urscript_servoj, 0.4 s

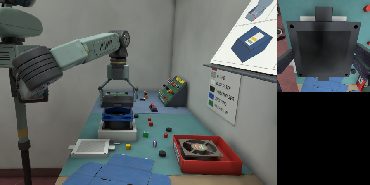R joints 70 106 -63 124 -61 102 -30, 568 -20 147, 1 0 -100, 100 1 1, 119. Torso joints 566. Base. Camera 592 -880 366, 7 98 -21, 100 -6 3
servoj([1.2235, 1.8578, -1.0949, 2.1647, -1.0647, 1.7759, -0.5162])
rq_move(1)
set_torso([0.566])
set_base([0.000, 0.000, 0.0000])

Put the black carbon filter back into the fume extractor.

servoj([1.2229, 1.8534, -1.1031, 2.1673, -1.0675, 1.7733, -0.5159])
rq_move(21)
set_base([0.000, 0.000, 0.0003])
